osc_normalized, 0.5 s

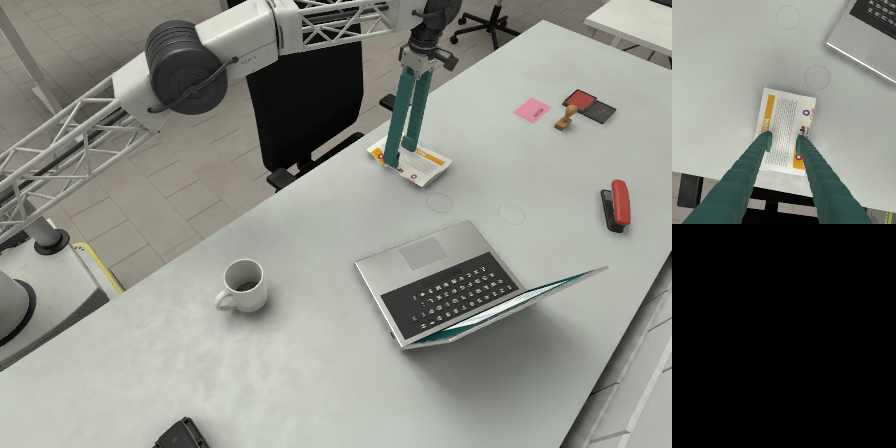R 484 1061 776, 0 0 -100, 6 -100 0, 63. Camera 943 306 1535, -41 45 -79, 70 71 4

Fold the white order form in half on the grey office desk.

[0.001, -0.011, 0.029, -0.065, 0.002, 0.013, 0.18]
